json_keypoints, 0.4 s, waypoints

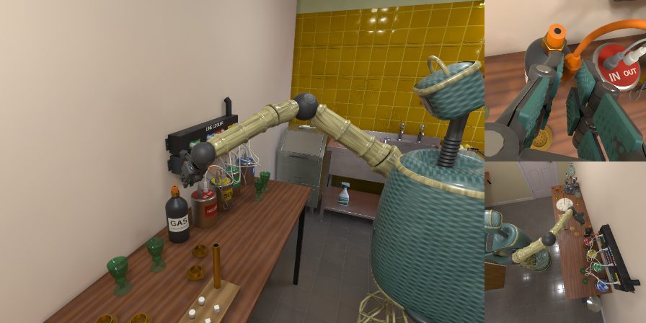R 930 82 343, 60 -38 -70, -52 -86 2, 15. Base. Camera 335 908 804, 36 -86 -35, -92 -39 1
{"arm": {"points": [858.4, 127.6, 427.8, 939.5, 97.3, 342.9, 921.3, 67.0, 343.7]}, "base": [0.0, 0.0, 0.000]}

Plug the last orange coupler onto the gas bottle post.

{"arm": {"points": [873.0, 119.4, 424.0, 951.2, 82.4, 340.2, 940.9, 65.3, 340.6]}}
